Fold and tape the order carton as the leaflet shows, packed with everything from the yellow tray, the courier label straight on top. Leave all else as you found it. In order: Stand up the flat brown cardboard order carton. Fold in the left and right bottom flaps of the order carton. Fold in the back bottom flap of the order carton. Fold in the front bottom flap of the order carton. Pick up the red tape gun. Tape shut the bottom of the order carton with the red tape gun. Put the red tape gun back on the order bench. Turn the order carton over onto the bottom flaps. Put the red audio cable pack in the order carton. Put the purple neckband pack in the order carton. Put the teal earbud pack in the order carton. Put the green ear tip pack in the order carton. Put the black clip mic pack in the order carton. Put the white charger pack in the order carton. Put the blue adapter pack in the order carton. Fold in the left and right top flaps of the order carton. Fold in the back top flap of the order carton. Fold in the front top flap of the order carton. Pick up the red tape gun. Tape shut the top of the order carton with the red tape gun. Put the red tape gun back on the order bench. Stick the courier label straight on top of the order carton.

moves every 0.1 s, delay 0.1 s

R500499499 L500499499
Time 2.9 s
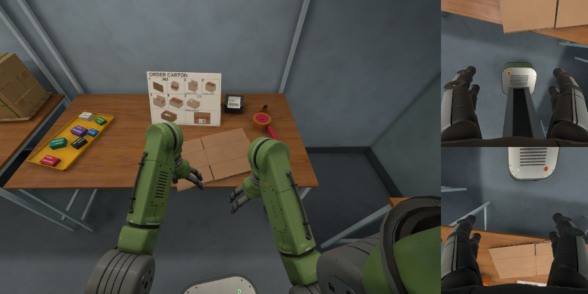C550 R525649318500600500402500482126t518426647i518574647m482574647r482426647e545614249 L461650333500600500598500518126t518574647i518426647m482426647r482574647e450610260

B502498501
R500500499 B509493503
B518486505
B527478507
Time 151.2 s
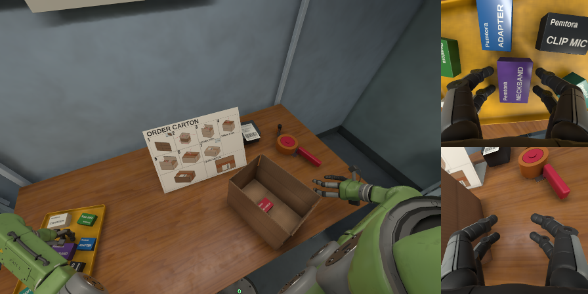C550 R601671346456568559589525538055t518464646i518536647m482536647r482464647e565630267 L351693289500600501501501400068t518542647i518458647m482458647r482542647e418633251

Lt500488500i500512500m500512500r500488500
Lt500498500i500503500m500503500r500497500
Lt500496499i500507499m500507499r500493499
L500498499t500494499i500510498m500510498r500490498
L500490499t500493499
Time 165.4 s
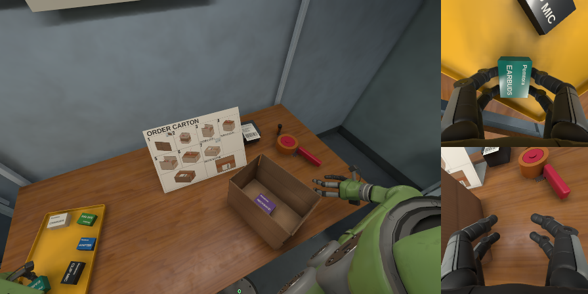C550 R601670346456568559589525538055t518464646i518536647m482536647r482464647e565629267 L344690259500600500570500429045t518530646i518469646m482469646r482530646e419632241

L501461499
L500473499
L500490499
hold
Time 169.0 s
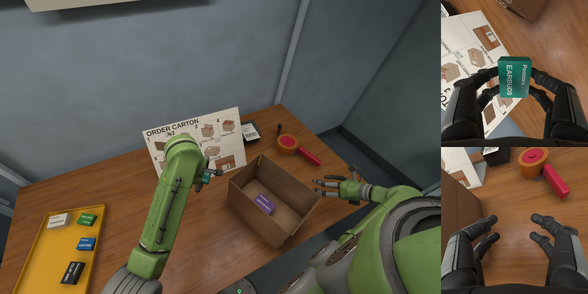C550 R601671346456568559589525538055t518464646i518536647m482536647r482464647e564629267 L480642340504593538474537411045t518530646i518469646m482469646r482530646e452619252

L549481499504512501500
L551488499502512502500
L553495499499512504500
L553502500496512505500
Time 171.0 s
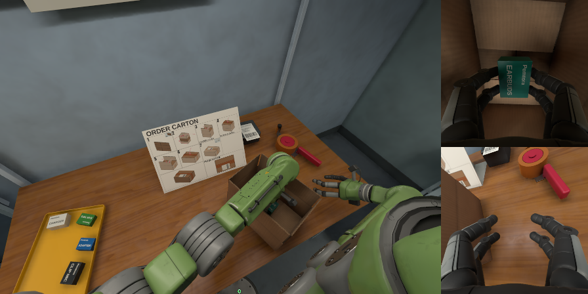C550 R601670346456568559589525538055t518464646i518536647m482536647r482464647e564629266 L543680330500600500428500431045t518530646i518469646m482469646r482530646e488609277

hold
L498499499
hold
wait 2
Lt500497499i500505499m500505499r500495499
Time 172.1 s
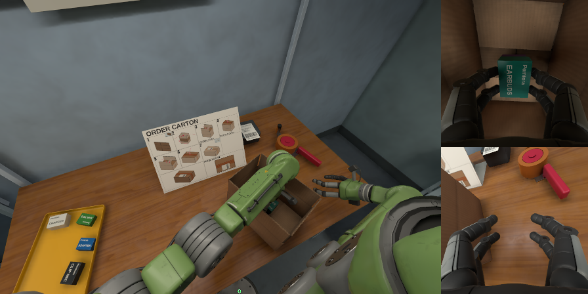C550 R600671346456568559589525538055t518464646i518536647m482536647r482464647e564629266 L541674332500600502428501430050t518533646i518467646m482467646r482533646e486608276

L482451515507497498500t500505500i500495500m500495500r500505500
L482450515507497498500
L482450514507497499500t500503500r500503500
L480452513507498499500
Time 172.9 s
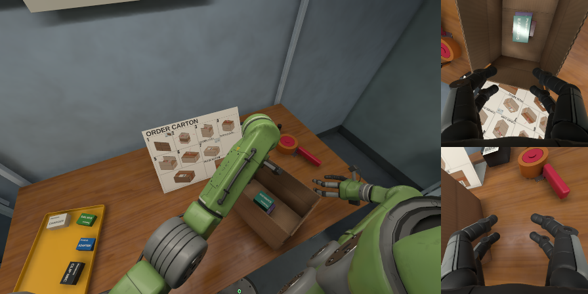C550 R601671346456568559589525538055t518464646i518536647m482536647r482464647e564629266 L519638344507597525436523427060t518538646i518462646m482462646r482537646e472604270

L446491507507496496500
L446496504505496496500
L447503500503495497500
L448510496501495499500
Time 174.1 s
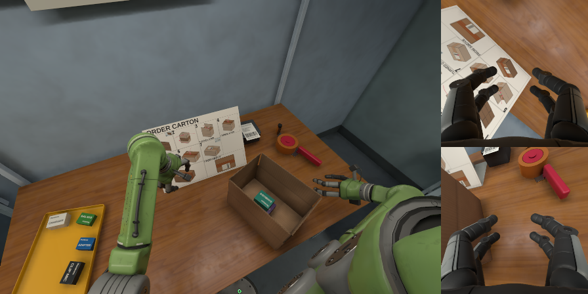C550 R601670346456568559589525538055t518464646i518536647m482536647r482464647e565628267 L455649341508595529454529416059t518537646i518462646m482462646r482538646e447618252

L448512489496494500500
L449513488496494501500
L449515488496495501500
L449515488496495501500
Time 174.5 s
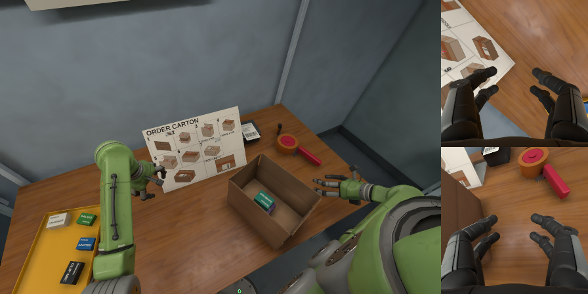C550 R601670346456568559589525538055t518464646i518536647m482536647r482464647e565628267 L433655336507597524461524411059t518537646i518462646m482462646r482538646e443618250

L450515487495494501500
L450514486495494501500
L449512486495495501500
L449511486495495502500
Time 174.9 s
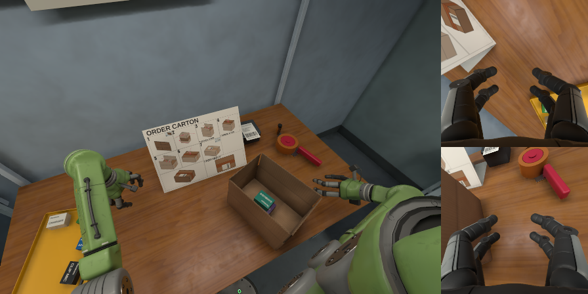C550 R601670346456568559589525538055t518464646i518536647m482536647r482464647e565628267 L408662330505599516469517406059t518537646i518462646m482462646r482538646e438619252

L449512486495494502500
L449512486495494501500
L449512486495495501500
L449513486495495502500
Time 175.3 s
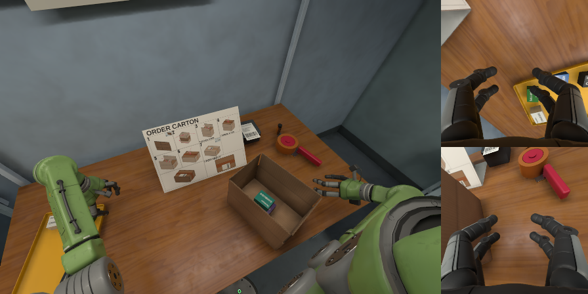C550 R601670346456568559589525538055t518464646i518536647m482536647r482464647e565628267 L389667324503599510476510403059t518537646i518462646m482462646r482538646e432619256

L450514487495495502500
L451513487495495502500
L460510489496496502500
L470507492497498502500
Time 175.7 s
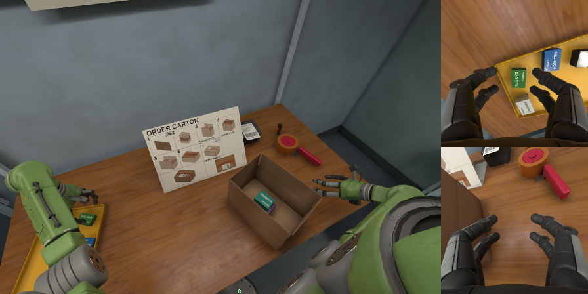C550 R601670346456568559589525538055t518464646i518536647m482536647r482464647e565628266 L366673318502600502483502401059t518537646i518462646m482462646r482538646e419617262

L485503496498499502500
L495500498
hold
Le501506499
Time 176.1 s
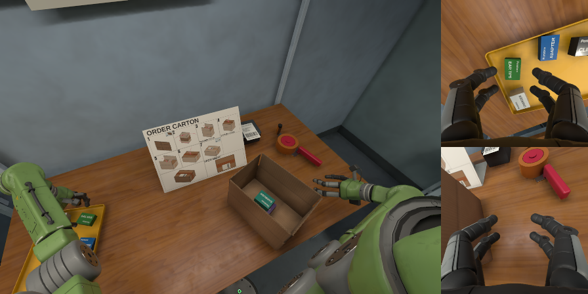C550 R601670346456568559589525538055t518464646i518536647m482536647r482464647e565628266 L362674317500600500484500401059t518537646i518462646m482462646r482538646e417617264

hold
hold
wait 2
L501500499
hold
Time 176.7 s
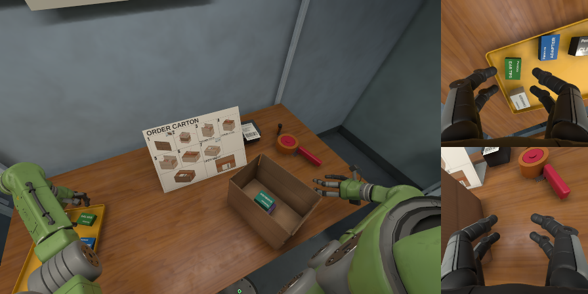C550 R601670346456568559589525538055t518464646i518536647m482536647r482464647e565628266 L362674317500600500484500401059t518537646i518462646m482462646r482538646e417618264

hold
hold
Re500494500 L501515500t500499500i500502500m500501500r500498500e501501499
Re500493500 L501530500t500495499i500507499m500507499r500493499e501507499
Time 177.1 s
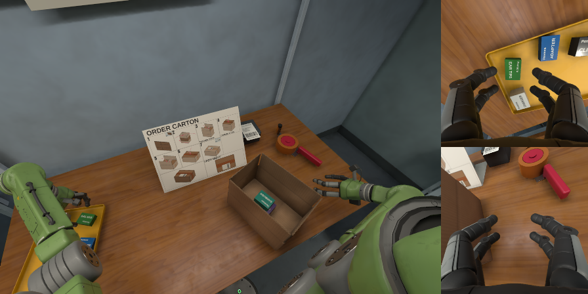C550 R601670346456568559589525538055t518464646i518536647m482536647r482464647e565628267 L362675317500600500484500401059t518537646i518462646m482462646r482538646e417618264

L500533499t500498500i500502500m500502500r500498500
L500528499501501500500t500498500i500503500m500503500r500497500
L500524499t500500501i500499501m500499501r500501501
L500520499
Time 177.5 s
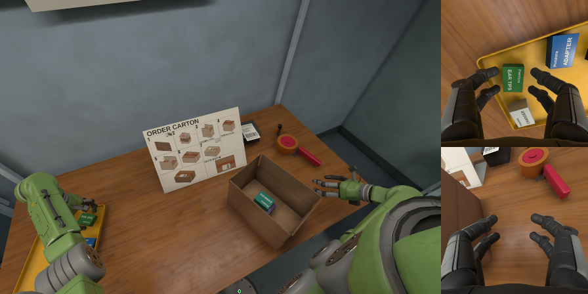C550 R601671346456568559589525538055t518464646i518536647m482536647r482464647e565627266 L362691317501600500483500401052t518534646i518466646m482466646r482534646e417623263

L500512499
hold
hold
Lt500497500i500503500m500503500r500497500
Lt500491500i500509500m500509500r500491500
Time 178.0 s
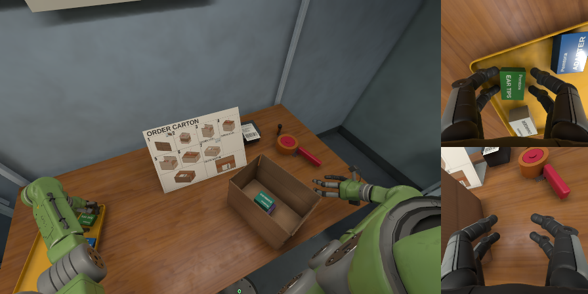C550 R601671346456568559589525538055t518464646i518536647m482536647r482464647e565627266 L362694317500600500483500401053t518534647i518465647m482465647r482535647e417624264

Lt500488500i500512500m500512500r500488500
Lt500498499i500503499m500503499r500497499
Lt500495498i500507498m500507498r500494498
Lt500493498i500511497m500510497r500490497
L500498499
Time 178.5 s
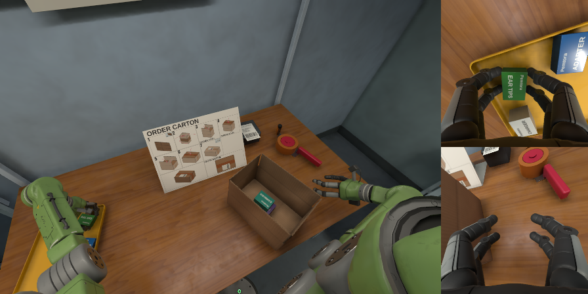C550 R601671346456568559589525538055t518464646i518536647m482536647r482464647e565627266 L362694317500600500483500401038t518527646i518472646m482473646r482527646e417624264

L500489499t500493498
L500479500
L500467499
L501461499
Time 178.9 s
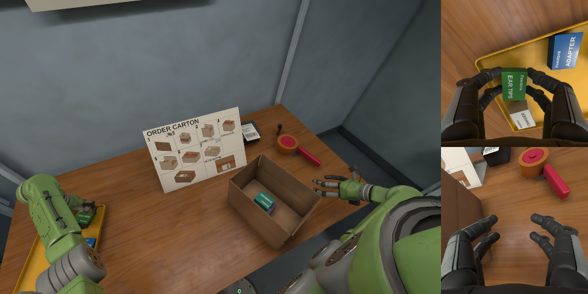C550 R601671346456568559589525538055t518464646i518536647m482536647r482464647e565627266 L362688317500600500483500401037t518526646i518473646m482473646r482526646e417623263

L501473499
L500490499
hold
hold
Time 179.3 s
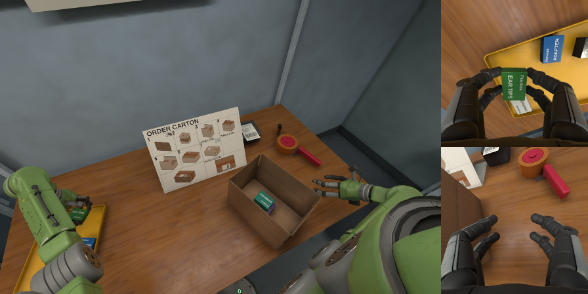C550 R601671346456568559589525538055t518464646i518536647m482536647r482464647e565627267 L362679317500600500483500401037t518526646i518473646m482473646r482526646e417619263

hold
L500499499
L512496503501501500500
L532491509503502500500
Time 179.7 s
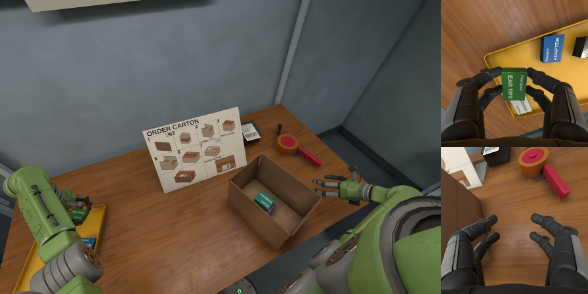C550 R601671346456568559589525538055t518464646i518536647m482536647r482464647e565627266 L363679317500600500483500401037t518526646i518473646m482473646r482526646e417619263

L547488512505504500500
L552487513506505499500
L552484514506504499500
L549480515506504499500
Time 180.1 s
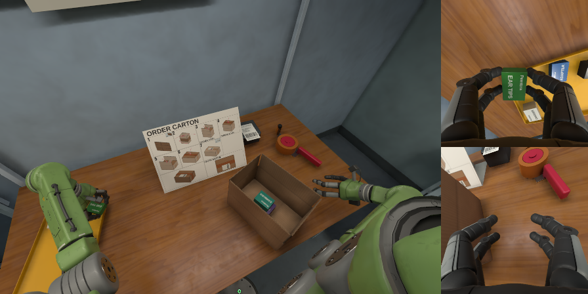C550 R601671346456568559589525538055t518464646i518536647m482536647r482464647e565627267 L382674323500600508478508403037t518526646i518473646m482473646r482526646e427620258

Re500499500 L548479515506504499500e518500490
L549480514505504499500
L550482514505505499500
L551484513505505499500
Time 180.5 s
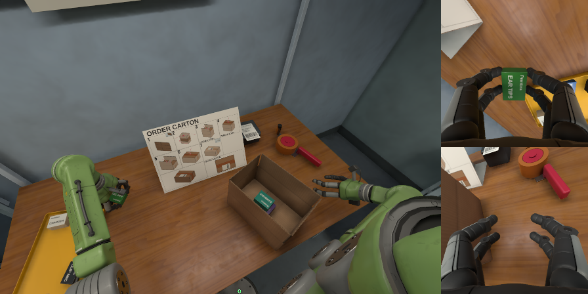C550 R601671346456568559589525538055t518464646i518536647m482536647r482464647e565627267 L403665330501599516472515405037t518526646i518473646m482473646r482526646e436620254

L551485512505505499500
L551485512505506499500
L552484511504506499500
L552484510504506500500
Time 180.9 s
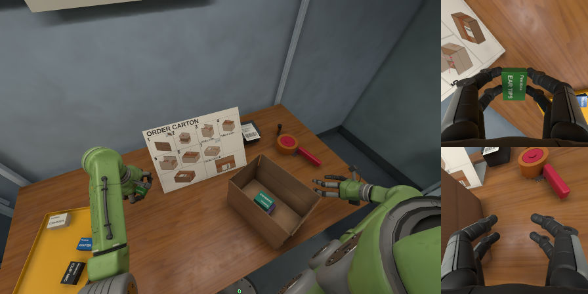C550 R601671346456568559589525538055t518464646i518536647m482536647r482464647e564627267 L425659336502597522465522409037t518526646i518473646m482473646r482526646e442619250

L552485509504506500500
Re500499500 L552485508503506500500e508499504
L552485508503506500500
L551485509503506500500
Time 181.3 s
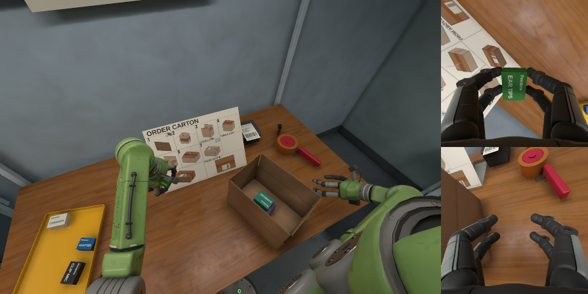C550 R601670346456568559589525538055t518464646i518536647m482536647r482464647e565627267 L448652340503596527457526414037t518526646i518473646m482473646r482526646e446617250

L551484510503506500500
L550483510503506500500
L550483511502507501500
L550483513502507501500
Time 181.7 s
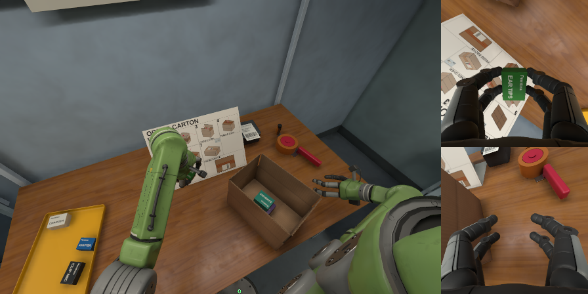C550 R601670346456568559589525538055t518464646i518536647m482536647r482464647e564627267 L471645345504595530449528419037t518526646i518473646m482473646r482526646e450615255

L550484512502507501500
L551486508501507501500
L552489503500506501500
L553492496499506502500
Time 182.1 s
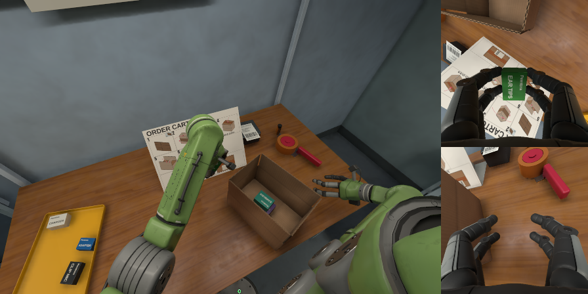C550 R601671346456568559589525538055t518464646i518536647m482536647r482464647e564627266 L493639349505595531440527425037t518526646i518473646m482473646r482526646e459609264

L552494489499505502500
L551496484499505502500
L551500481498505502500
L550505480497505502500
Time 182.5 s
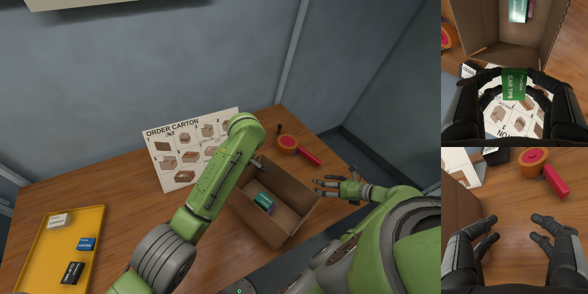C550 R601670346456568559589525538055t518464646i518536647m482536647r482464647e564627266 L516637345503596529433523429037t518526646i518473646m482473646r482526646e469604268

L542516483496504502500
L531532486494504503500
L516543497492504502500
L502547512490503501500
